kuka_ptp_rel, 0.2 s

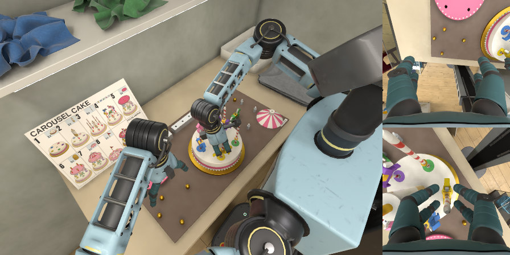R joints 108 13 -111 109 -67 83 129, 317 -38 1007, -20 -24 -95, -76 65 -1, 24, tips 18 -20 131, 19 21 131, -19 23 131, -19 -20 131. L joints 101 69 -81 133 -74 101 -24, 342 224 1118, 0 0 -100, 0 -100 0, 112, tips 19 66 131, 19 -66 131, -19 -66 131, -19 66 131. Torso joints 760. Base. Camera 108 334 1664, 43 -44 -79, -76 -65 -6

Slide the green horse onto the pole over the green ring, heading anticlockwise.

R: PTP_REL {A1 3.53, A2 1.49, A3 3.78, A4 0.13, A5 4.24, A6 4.13, A7 -0.55}
R: GRIP(25.8)
R: SET_index({index_x 0.0, index_y -1.7, index_z -0.1})
R: SET_middle({middle_x 0.0, middle_y -1.9, middle_z 0.0})
R: SET_ring({ring_x 0.0, ring_y 0.9, ring_z -0.1})
